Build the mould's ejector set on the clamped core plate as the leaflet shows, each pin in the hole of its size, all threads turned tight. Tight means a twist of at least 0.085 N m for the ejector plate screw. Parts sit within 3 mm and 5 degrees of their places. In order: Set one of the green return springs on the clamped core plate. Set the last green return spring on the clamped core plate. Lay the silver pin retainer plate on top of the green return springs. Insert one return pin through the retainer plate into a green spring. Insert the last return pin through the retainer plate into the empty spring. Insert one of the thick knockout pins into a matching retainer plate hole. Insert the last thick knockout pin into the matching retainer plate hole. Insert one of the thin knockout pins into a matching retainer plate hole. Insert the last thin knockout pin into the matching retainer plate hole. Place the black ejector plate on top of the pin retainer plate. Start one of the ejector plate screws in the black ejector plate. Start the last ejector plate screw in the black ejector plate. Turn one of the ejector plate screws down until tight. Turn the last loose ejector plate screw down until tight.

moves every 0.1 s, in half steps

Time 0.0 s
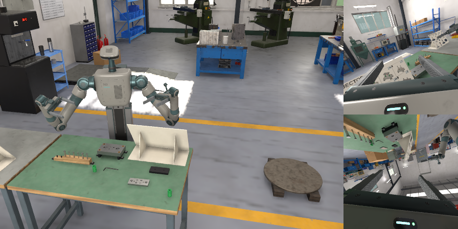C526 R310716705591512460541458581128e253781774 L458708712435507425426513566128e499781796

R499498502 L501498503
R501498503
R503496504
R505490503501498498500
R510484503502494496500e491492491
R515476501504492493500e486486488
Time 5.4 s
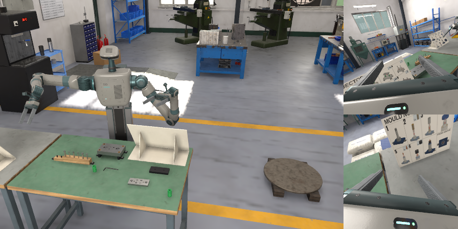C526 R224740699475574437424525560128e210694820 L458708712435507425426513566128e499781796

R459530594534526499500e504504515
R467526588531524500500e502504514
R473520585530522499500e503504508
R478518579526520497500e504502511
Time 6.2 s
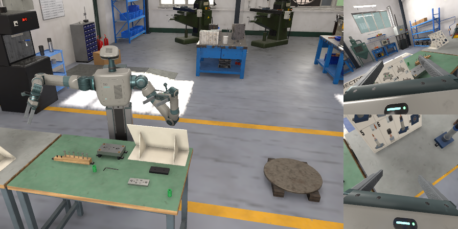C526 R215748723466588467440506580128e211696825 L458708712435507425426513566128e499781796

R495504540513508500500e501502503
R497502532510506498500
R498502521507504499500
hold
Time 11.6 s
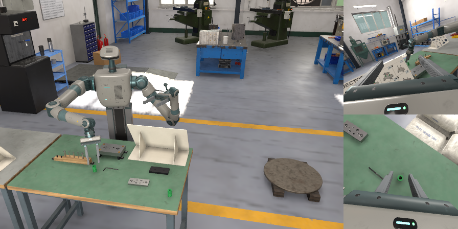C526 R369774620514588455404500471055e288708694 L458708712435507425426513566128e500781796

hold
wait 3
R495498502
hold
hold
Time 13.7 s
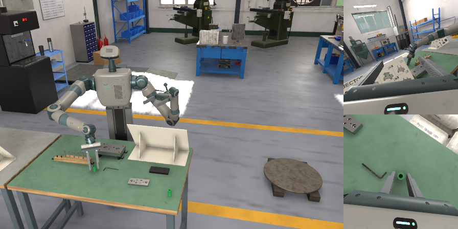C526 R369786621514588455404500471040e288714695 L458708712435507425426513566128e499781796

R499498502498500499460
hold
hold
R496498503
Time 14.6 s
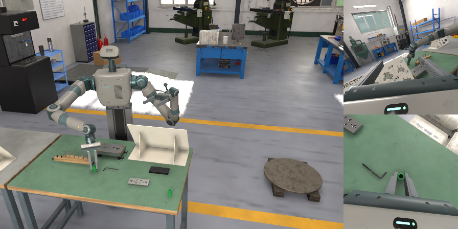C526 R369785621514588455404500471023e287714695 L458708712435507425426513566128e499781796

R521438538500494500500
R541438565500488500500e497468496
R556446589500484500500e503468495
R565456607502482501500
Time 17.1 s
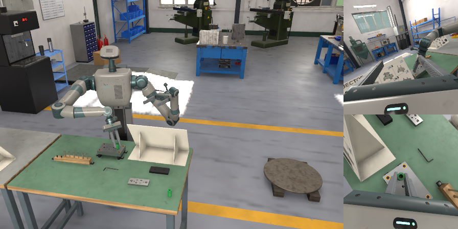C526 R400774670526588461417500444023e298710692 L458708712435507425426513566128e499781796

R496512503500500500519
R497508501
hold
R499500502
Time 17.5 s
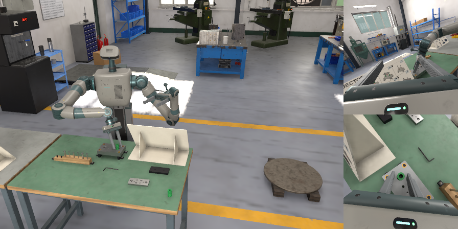C526 R400776670526588461417500444042e298711693 L458708712435507425426513566128e499781796

hold
hold
R499484502
R499468502e497474496
R498450504
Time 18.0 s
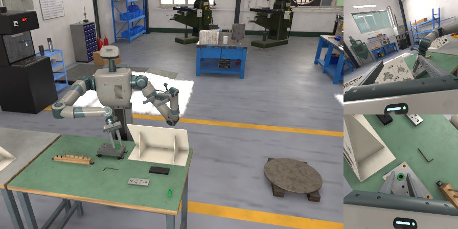C526 R400773670526588461417500444042e298710692 L458708712435507425426513566128e499781796

R501440512500500500503
R507432535
R515426559500500500503
R523422583
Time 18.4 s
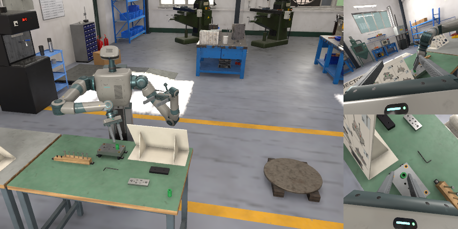C526 R402762676526588461417500444048e299703692 L458708712435507425426513566128e499781796

R530422600500500500503
R534422611e562448493
R532424615500500500503e568444494
R531428612e575442498
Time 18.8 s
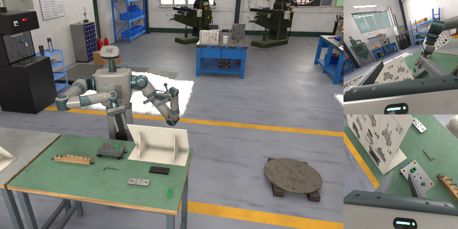C526 R407750693526588461417500444054e308695690 L458708712435507425426513566128e499781796

R529434607
R524446586
R516460562
R508476538
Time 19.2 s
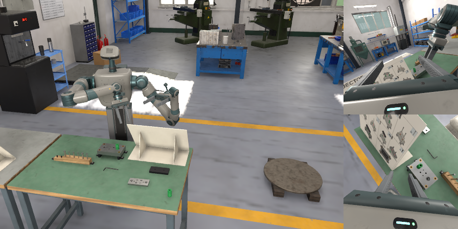C526 R411742705526588461417500444054e319687691 L458708712435507425426513566128e500781796

hold
hold
R498498504
hold
hold
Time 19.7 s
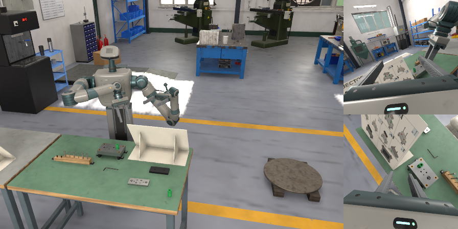C526 R411741707526588461417500444054e321686691 L458708712435507425426513566128e500781796

B502502503
B509507510
B518515521
B527523532
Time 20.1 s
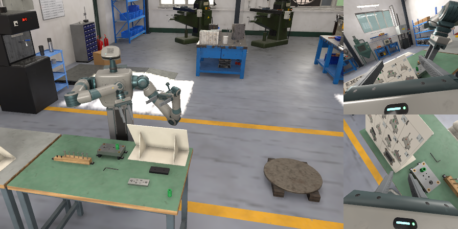C526 R420740705528588462420500440054e329686686 L467707712438507422423513562128e504781797

B535530541
B541535548
B545539553
B547542557
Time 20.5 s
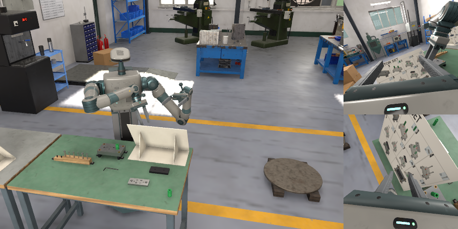C526 R455741696533588467430500429054e364686665 L500708710451507413414513550128e522781799

B547542558
B546541556
B543538552
B538533546
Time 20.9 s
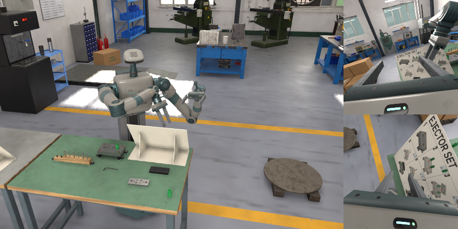C526 R490741693538588472441500419054e411686648 L533708714464507407408512537128e543781807

B531526538
B523520528
B515512517
hold
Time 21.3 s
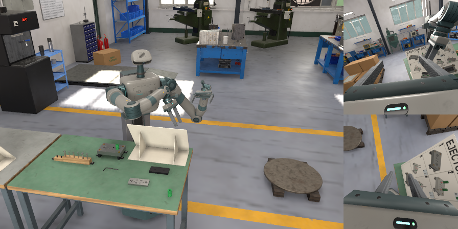C526 R512741695540588476449500414054e436686641 L552708719473507404405513528128e554781812

hold
hold
hold
hold
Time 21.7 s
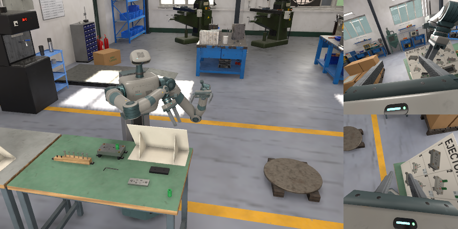C526 R510740695540588476449500414054e436686641 L550707719473507404405513528128e554781812

hold
hold
hold
hold
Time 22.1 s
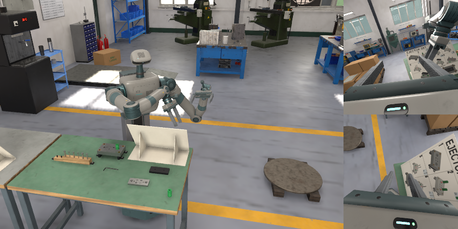C526 R511741694540588476449500414054e436686641 L551708719472507404405513528128e554781812

hold
hold
R497484501
R496466498
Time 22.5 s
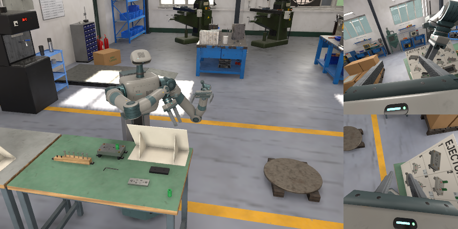C526 R511740694540588476449500414054e436686641 L551708719473507404405513528128e554781812

R495434488
R495408475500502500500
R490398448500506500500
R486402421500508500500
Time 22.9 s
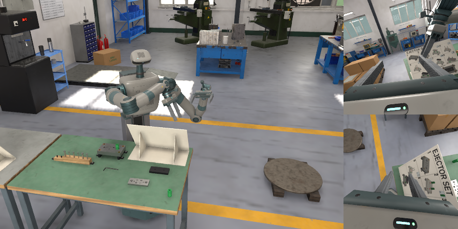C526 R510726689540588475447500415054e432678641 L551708719473507404405513528128e554781812

R483426393498512499500
R481452374498512499500
R482474363499514497500
R482488359499514497500
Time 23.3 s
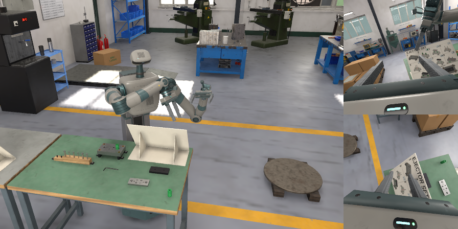C526 R508718669538588472441500419054e420675636 L551708719473507404405513528128e554781812

R480494358498516499500
R478496357498516499500
R478498357498516499500e435514483
R479498355498514499500
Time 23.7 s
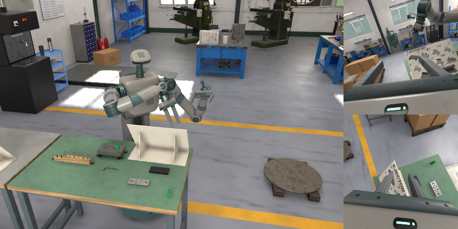C526 R506718649536588470436500423054e408678632 L551708719473507404405513528128e553781812

R479498355498514499500
R479498355496514498500
R481496356496516498500
R480496358496516498500
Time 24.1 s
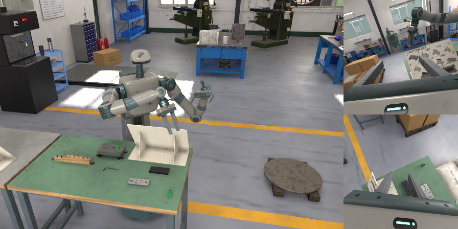C526 R503718622534588466429500430054e400681630 L551708719473507404405513528128e553781812

R480496358499516497500
R478498357499514497500e486508497
R478498357498514499500e498504499
R478498357496514498500e504502500
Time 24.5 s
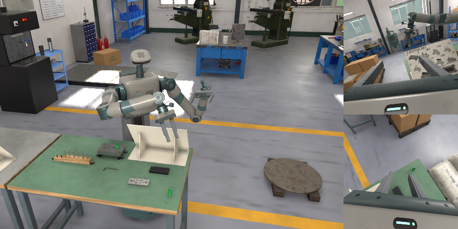C526 R501718601532588464424500435054e398682630 L551708719473507404405513528128e553781812

R480502358496516498500e513504502
R481510360496516498500
R482536372496514498500
R484566389496512498500
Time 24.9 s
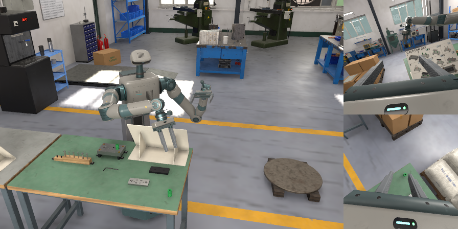C526 R498721576528587461419500442054e400683630 L551708719473507404405513528128e554781812

R487596411
R490616430498508499500
R492628449e514568498
R495636466498504499500e509572500
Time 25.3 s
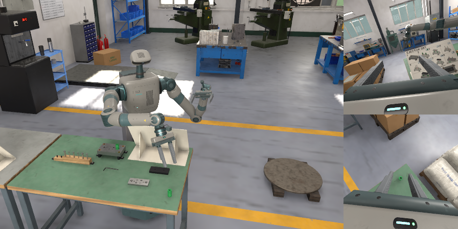C526 R497740564527587459416500445054e403692630 L551708719473507404405513528128e554781812

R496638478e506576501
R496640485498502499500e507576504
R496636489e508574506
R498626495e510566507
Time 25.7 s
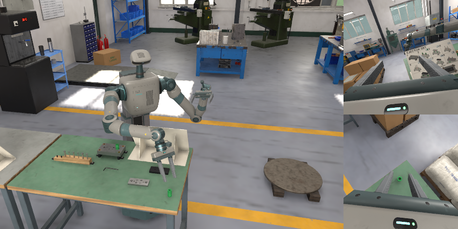C526 R497763561527587458416500446054e403704630 L551708719473507404405513528128e554781812

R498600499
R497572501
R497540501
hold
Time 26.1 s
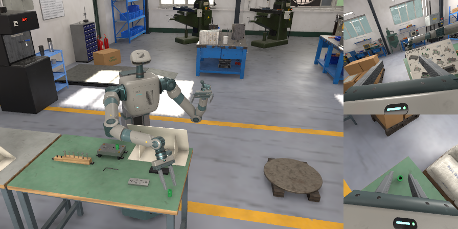C526 R497774561527587458416500446054e404711631 L551708719473507404405513528128e554781812

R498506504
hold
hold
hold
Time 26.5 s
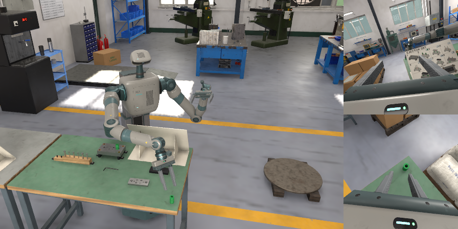C526 R497775561527587458416500446054e404712631 L551708719473507404405513528128e554781812

R493484505
R489464512
R480432526
R474404538
